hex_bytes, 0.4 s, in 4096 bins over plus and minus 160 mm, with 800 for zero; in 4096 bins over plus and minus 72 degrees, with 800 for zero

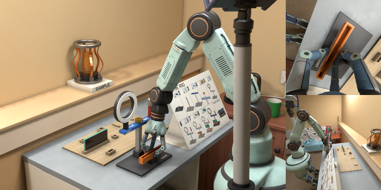R 48 806 1485, -14 98 -15, -79 -1 62, 12, tips 0 -20 144, 5 10 141, -4 10 140. Base. Camera 1719, 0 34 94, 100 -1 0

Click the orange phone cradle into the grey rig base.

8227FC750800800800CF0800800800800800800800800800800800800
